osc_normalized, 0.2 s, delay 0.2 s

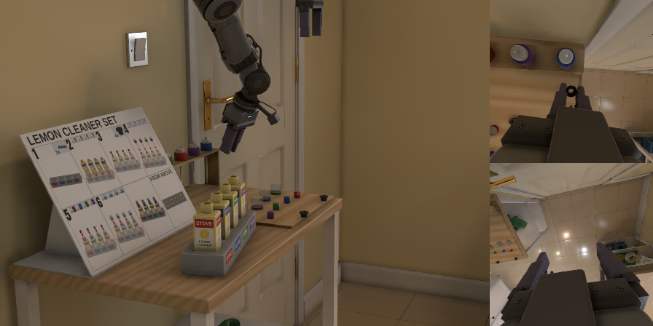R 349 -394 410, 0 0 -100, 0 -100 0, 94. L 419 48 122, 41 -5 -91, -12 -99 0, 21. Base. Camera -477 1834 505, 42 -88 -21, -90 -43 -1

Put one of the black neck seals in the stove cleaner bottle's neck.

[0.000, 0.000, 0.000, 0.000, 0.000, 0.000, -1.00, -0.110, 0.262, 0.048, 0.000, 0.000, 0.000, 0.73, 0.000, 0.000, 0.000]
